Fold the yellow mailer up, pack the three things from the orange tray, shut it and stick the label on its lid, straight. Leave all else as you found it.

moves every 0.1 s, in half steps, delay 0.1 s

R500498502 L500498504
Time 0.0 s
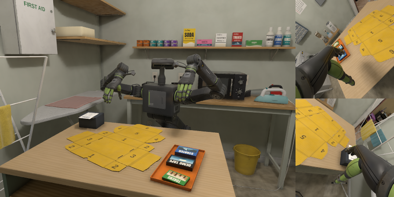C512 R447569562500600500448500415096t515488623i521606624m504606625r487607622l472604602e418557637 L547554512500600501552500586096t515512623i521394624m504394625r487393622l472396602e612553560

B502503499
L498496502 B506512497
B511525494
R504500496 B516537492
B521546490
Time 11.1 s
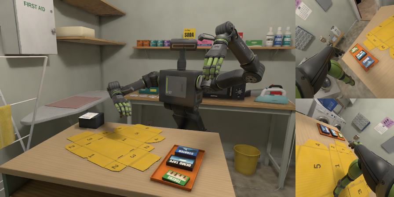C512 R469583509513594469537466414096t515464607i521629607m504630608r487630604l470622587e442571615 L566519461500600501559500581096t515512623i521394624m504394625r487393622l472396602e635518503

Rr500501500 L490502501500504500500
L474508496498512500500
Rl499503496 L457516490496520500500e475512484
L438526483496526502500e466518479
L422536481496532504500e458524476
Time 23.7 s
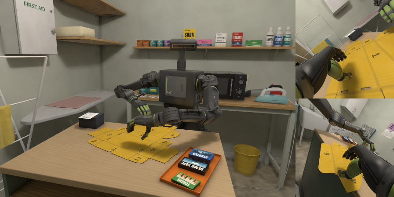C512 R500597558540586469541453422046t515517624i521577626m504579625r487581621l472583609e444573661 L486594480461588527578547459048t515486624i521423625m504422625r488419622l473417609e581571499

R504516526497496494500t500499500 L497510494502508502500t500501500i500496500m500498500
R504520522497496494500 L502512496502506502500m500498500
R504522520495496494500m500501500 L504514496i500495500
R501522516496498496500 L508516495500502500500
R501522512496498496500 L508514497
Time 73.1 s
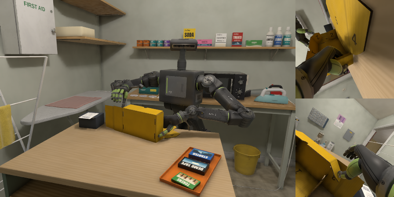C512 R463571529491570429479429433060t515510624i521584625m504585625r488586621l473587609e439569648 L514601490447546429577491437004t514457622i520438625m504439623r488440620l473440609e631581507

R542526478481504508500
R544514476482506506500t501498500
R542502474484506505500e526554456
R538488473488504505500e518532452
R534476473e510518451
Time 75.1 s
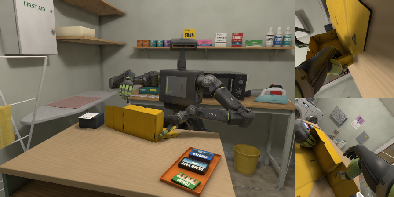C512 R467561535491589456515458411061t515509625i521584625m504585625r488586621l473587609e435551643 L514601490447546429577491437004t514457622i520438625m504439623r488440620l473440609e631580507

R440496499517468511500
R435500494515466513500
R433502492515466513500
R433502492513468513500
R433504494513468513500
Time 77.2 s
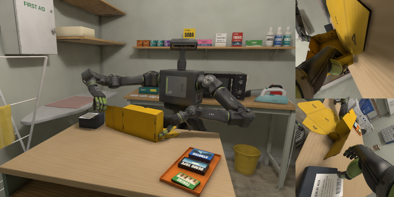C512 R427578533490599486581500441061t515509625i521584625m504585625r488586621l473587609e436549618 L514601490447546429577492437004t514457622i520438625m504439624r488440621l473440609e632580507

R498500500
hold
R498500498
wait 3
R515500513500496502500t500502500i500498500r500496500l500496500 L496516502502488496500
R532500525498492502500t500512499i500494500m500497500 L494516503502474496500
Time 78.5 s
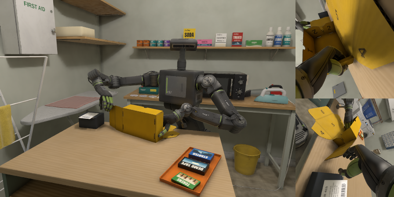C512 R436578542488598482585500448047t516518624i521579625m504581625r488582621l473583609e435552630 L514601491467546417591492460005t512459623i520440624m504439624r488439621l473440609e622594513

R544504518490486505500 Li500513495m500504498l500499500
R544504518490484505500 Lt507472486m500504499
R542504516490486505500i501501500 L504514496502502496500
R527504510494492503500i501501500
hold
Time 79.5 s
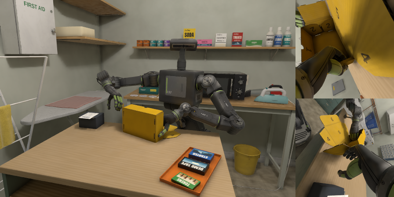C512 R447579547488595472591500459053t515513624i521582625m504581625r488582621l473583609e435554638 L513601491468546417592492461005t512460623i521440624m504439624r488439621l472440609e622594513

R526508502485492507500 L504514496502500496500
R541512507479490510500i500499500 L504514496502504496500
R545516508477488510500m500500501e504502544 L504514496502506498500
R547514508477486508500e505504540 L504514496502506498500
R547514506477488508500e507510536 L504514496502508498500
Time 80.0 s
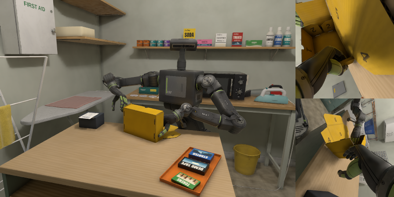C512 R457582548484587453595500468053t515513624i521581625m504580626r488582621l473583609e436555647 L514601491464545418590492456005t513459623i521440625m504439624r488439621l473440609e624592512

R547516506475488508500m500501500e507508540 L504514496504510498500
R547516508477488508500 L504514496504510496500
R537510507482492506500 L504514498502508496500
R518504500m500501499 L502514498
R504500498498498500500
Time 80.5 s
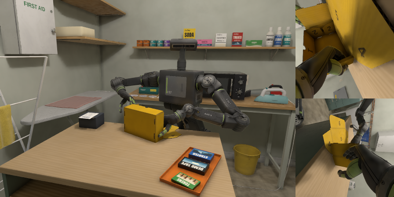C512 R466585549484576438597500475053t515513624i521581625m504581626r488580621l473583609e437557655 L514601490458546422586492449004t513459623i521440625m504439624r488439621l473440609e627588510

R502500498
Rr499502501
hold
hold
R502500498
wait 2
Rr500501499 Lt508472485i499514495m501503499r500503499l500499500
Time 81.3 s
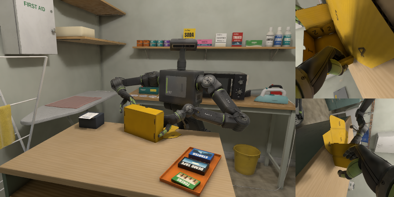C512 R467585549484576437597500476053t515513624i521581625m504581625r487581622l473583609e437557654 L514601490458546422586492449004t513459623i521440625m504439624r488440621l473440609e627588510

hold
R500496498 L502512500504500496500
R498488496505500494500r500502500 L504502504511500489500
R495478494511500487500 L505490510519500482500
R493472493515500485500 L505484512522500480500
R493472491515500485500 L505480510523500482500
R495476490515500485500 L505480508523500482500
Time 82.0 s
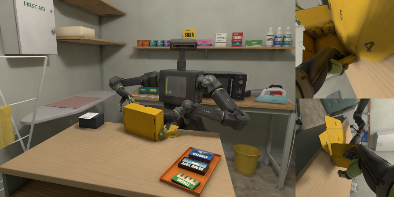C512 R466581548492583444597493476053t515513624i521581625m504581625r487581621l473583609e436557649 L515600492464561429584488447005t515459622i521439625m505439624r488440620l473439609e623582505

R495480492515500485500 L505480508523500482500
R493484493515500485500 L503484508521498482500
R493488491513502485500 L503488506521498482500
R493492491513502487500 L503490506523500482500
R493492491515500487500 L502490504523500484500
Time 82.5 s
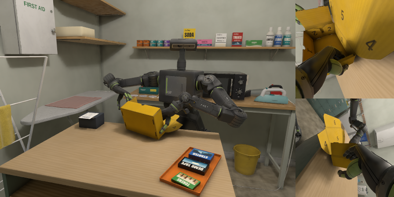C512 R464577545505590456595482474053t515513624i521581625m504581625r487581621l473583609e435557641 L516597494476579443582485445005t515458622i521439625m505439624r488440620l473439609e615577500

R495494488515500485500 L502492504523498484500t505472485i499515494m500504499r500501500l500501500
R495496488515502485500 L502492504523498482500
R493496491515502487500 L503492506523498482500
R493496491515500487500r501502501 L503494506523500482500
R495498490515502487500 L502494504523500484500
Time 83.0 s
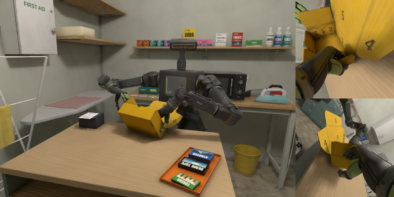C512 R462577543517593469591473470053t515513624i521581625m504581625r487582621l473583609e435558632 L517596496490592462580484442004t515458622i521439625m504439624r488440621l472440609e607573497

R495500490515502487500 L502496504523498484500
R495502490515502487500r500501500 L502496504523498482500
R495502490515502487500e501494470 L502498504523500482500
R495504490517502486500r499500499 L502498504523500484500
R495504490517502486500 L502500504523498484500
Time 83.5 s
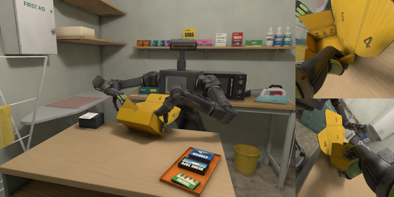C512 R460577540530594482587466464053t515513624i521581625m504581625r488582622l473583609e436558625 L518596498505598482577485438004t515458622i521438625m504439624r488440621l472440609e599571496

R495506490515502487500 L502500504521498482500
R497508490515502489500 L502502504521500482500t504477488i500515495l500499500
R497512492517502488500 L502504504523500484500t503478489i500514495m500503499
R497514492517502488500 L502506504523500484500t502482492i499512496m500502499r500501500
R497518494515502487500 L502508504523498484500
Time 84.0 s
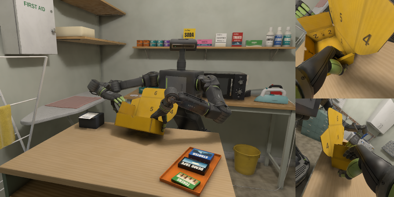C512 R459580538541591496581461456053t515513624i521581625m504581625r487582621l473583609e438559617 L518597499521598504576486436004t515457622i521438625m504439624r488440621l473440609e592571497

R499518494515502487500m500500501r500499500 L503510506523498484500
R499518494517502488500 L505514506523500484500l500501500
R500520496517502488500 L505516506523500484500
R502522496517502488500 L505518506523500484500e474494504
R502520496515502491500 L505518506521500484500e478488502
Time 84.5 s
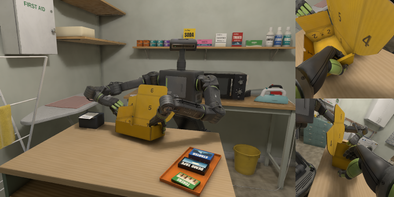C512 R459585537552585509575459448053t515513624i521581625m504580626r487581621l473583609e440562611 L519601501535590525574489434005t515458622i520438625m504438624r488440621l472440609e585571498

R502512498510500495500 L502510504511500491500e486488499
Le494496501
R502498502500500500500 Lt502479489i500513495l500499500
Rm500501499 Lt502476487i500515494m500503499r500501500
R502498502 Lt503473485i500517493m500504498r500502500
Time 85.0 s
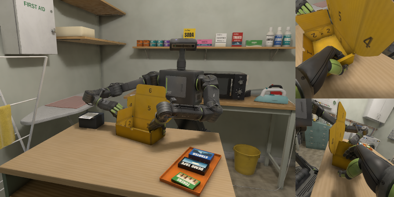C512 R459588536556582513573459446053t515513624i521581625m504580626r487581621l473583609e441562609 L520602502540586532574490433005t515458622i520438625m504439624r488440621l472440609e584570498

Rm501502499 Ll500501500
R503488492502498504500 Lm500505499
R504472478505492512500
R515462469508490517500m500502501 L504500500
R532466471510494517500
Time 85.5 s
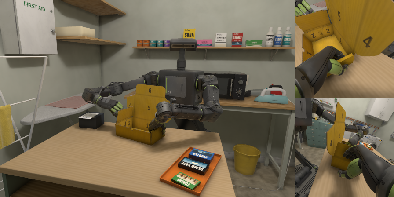C512 R460583532547586519579468448052t515513624i521581625m505580625r487581621l473583609e443557602 L520602502540586532574490433004t514458622i520438625m504439624r488441621l472441609e584570498

R544480478509496513500m499503501
R551498484507498509500 Lt502472485i500517494
R551516488509498507500r500504501e507500487
R547530492511498509500r500505501
R538542499513498511500m500499500r500507501
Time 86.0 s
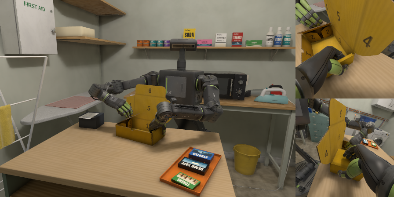C512 R470584528540588527582479447054t515513624i521581625m504583625r488578621l473583609e445555598 L520602502540586532574490433004t515458622i520438625m504439624r488442621l472441609e584570498

R525550506513498511500r500507501
R511550513513500511500
R502552520513498511500 L500500502500500498500
R498548522513494513500r499499501
R500538518511486515500m500499500r499498500
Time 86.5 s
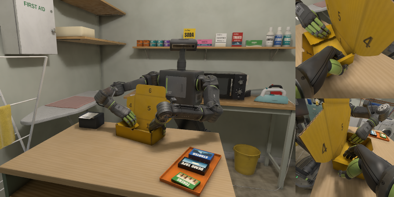C512 R473598532528588539585495448054t515513624i521581625m504582625r487585622l473583609e446559598 L520602502540586532574490433004t514458622i520438625m504439624r488441621l472441609e583570498

R501526512509484511500
Rm500498500r500497500
hold
hold
Rt500505500i500495500m500499500r500500499l500494500 Lt501473485m500505498r501503499
Rm500501500
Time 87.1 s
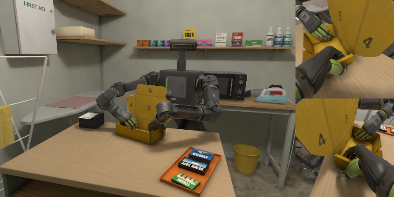C512 R473601533523587543588500453053t515513624i521581625m504581625r487583622l473583609e447559595 L520602502540586532574490433004t514458622i520438625m504439624r488440621l472441609e583570498

Ri500495500m500501500l500494500
Rt500504500i499500500l500494500
Rt500504500l500499500
Ri500501500
Rt500503500
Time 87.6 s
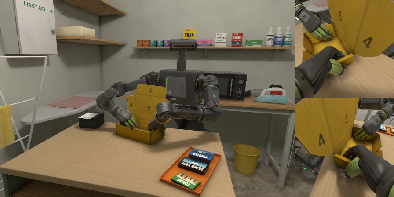C512 R473601533523587543588500453045t515520624i521579626m504582625r487583621l473577609e447559595 L520602502540586532574490433004t514458622i520438625m504439624r488440621l472441609e583570498

Rt500503500
Rt500503500
Rt500503500
Rt500503500
Rt499503500
hold
Rt500503500
hold
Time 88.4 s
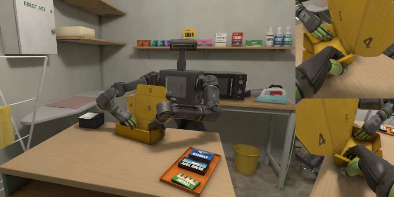C512 R473601533523587543588500453039t515527624i521579626m504582625r487583621l473578609e447559595 L520602502540586532574490433004t514458622i520438625m504439624r488440621l472441609e583570498

Rt500503500
hold
Rt500502500
Rt500502500
Rt500502500
Rt500502500
Rt500502500
Rt500499500i500498500m500499500 Lr500502500
Rt501512496i500491499m500496499r500498500
Rt502524490i499485497m500492498r501496500l500498500
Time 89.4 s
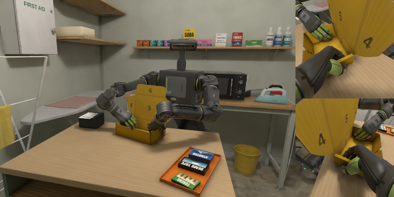C512 R473601533523587543588500453032t515532624i521578626m504582625r487583621l473578609e447559595 L520602502540586532574490433004t514458622i520438625m504439624r488440621l472441609e583570498

Rt503529486i499482496m500491498r501495500
R502496502t503525488r500496500
R502496502t502522490i500488497m500495499r500496500l500497500
R502496502t502520491i500487497m500497500r500496500
R500494502t502520491i500486497m500497500r500496500
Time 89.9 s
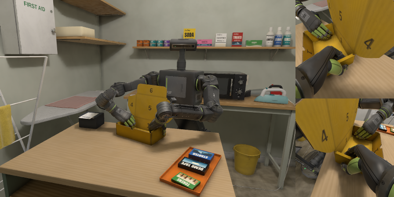C512 R472601534523587543588500453014t516543621i521570624m504572623r488577621l473574609e447559596 L520602501540586532574490433004t514458622i520439625m504439624r488441621l472441609e584570498

R498494502t502520491i500485497m500496500r500496500l500498500
R498494504i500485496r500496500l500498500
R496494504t502519491i499484496m500496499r500496500
R495494506t502519491i499484495m500496499r500496499l500498500
Rm500496499r500496499
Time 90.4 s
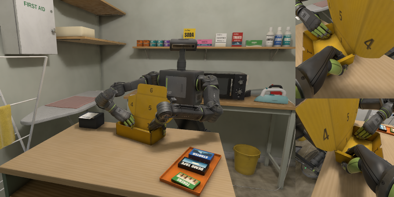C512 R470601534522587543589500454006t516546620i520568624m504568623r488570621l473571609e446559596 L520602502540586532574490433004t513458622i520439625m504439624r488441621l472441609e583570498

R496496504i500484495l500498500
R498496502m500497499r500498500
Rr500498500
Ri500484495l500499500
R498498502502504496500m500497499r500498500 L504502502504496500500
R496504502507508489500l500498500 L506506499516490503500
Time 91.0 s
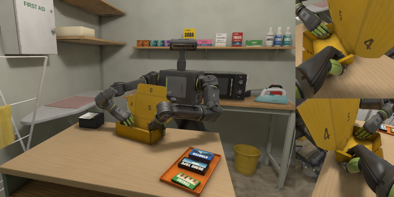C512 R470600535522587543589500454005t516547620i521567624m504567623r488566620l472569609e446559596 L520602502540586532574491433004t513458622i520439625m504439624r488441621l472441609e584570498

R496508502513512483500t502518491 L506510495524484504500
R496510500514514479500t502519491r500498500 L508516495528482504500t500473486
R494516503514516481500t503521490i499486496l501499500 L510522495526482502500
R492526505t504524488i499488496m500499500l501499500 L510528495520484496500t506473486r500504499
R490530505t506528486m500499501r500498500 L509530493
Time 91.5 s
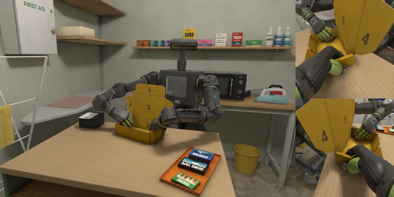C512 R471600534533583545586493449005t513543623i521563624m504564622r488563620l472567609e449561594 L519601502531582548579506439004t512461623i520441625m504441624r488442621l471441609e584573499

R490530505i500488496l500499500 L509530491515486493500t507471485r500503499
R490530505517512488500m500499500 Lr500503499
R490530503r500498500 L509528491
R490530503l501499500 L509528491
hold
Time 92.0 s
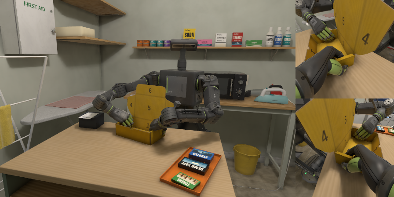C512 R471601534531584544587494451005t514544623i521563624m504564623r488562621l472566609e449561593 L519602502530584546579505438004t513460623i520441625m504441623r488443621l471441609e584573499

Rr500501500
L509528491
hold
R490530503t504523488i500489496m500500501r500499500 L509530491t505475489i500512495m500502499r500502499
R492534503t504519491i500492497m500501500l500501500 L509532491t505479491i500509496m500501499
R492536503t503516493i500493498m500502501 L509534491t504482493i500508497m500500499r500501500
Rt503515494i499494499r500501500 L509536491t504484494i500507498m500499500
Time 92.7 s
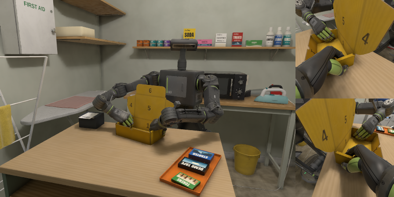C512 R471601534531585543587493451006t515543623i521563624m504565623r488562621l472566609e449561593 L519602502530584546579506438005t514461623i520441624m504441623r488443621l471441609e584573499

R490538505t502513495i499495499m500502501 L509536491t503485494i500506498
Ri500496499 L509538491t503486495
Rt502512495 Li500505498r500500499
Rm500501500 Lt503487495
Rt502511496 Lt502487496m500499501
R490538505
Ri499497499
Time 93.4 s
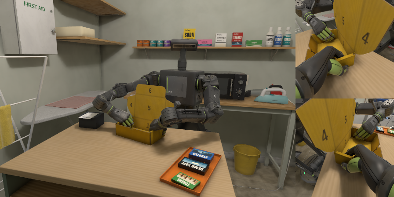C512 R471601534531585543587493451008t515543623i521563624m504567624r488563621l472566609e449561593 L519602502529584545579506438006t514462623i520441624m504440624r488443620l472441609e584573499

R490538505 Lt502487496i500504499r500499500
hold
Ri500497499
hold
R490532505519512488500t501511496m500501500 L511532491521486488500t502488496
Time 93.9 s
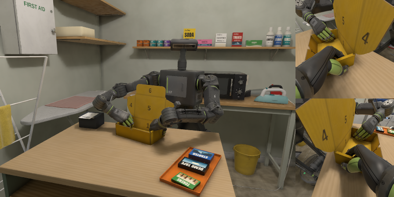C512 R471601534531585543587493451008t515543623i521563624m504567624r488563621l472566609e449561593 L519602502529584545579506439007t514462624i521441625m504439624r488442621l472441609e584573499

R492512503517510492500 L507510491517488488500
R494490503514510495500 L505490492513490491500
R496478502 L505478494t502487496i500506498m500501500
R500472504509508491500t502508497i500494499 L506472497512490497500t502488496
R503470506 L506468503i500508497m500502499
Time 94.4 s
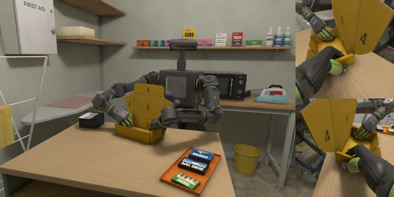C512 R469598533533583546585495448007t515545622i521566625m504568624r488565621l472566609e447560595 L519599501531582549580505441005t514459623i521439625m504439625r487440621l472441609e585572498

R505472508m500499500r500498499 L506468505504496500500i500509497
R503482506t501503499i500495498m500500501 L502480504
Rt501504498i499494498
Rt501506498
Rt501508497i499493498m500499499
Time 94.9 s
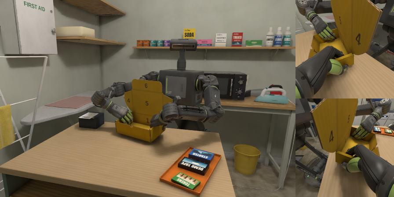C512 R470594534535581546585494447007t515545622i521566625m504568625r487565621l472566609e447559595 L519595501531581551581506442005t514459623i521439625m504439624r487440621l472441609e585571498

B500500498
Rt502505498i500494499m500500499 B501502487
Rt502503499i500495499m500501500r500499500 B502504470
Lt501492498i499508498 B504506454
Rt501504499 Lt501491497 B504507449
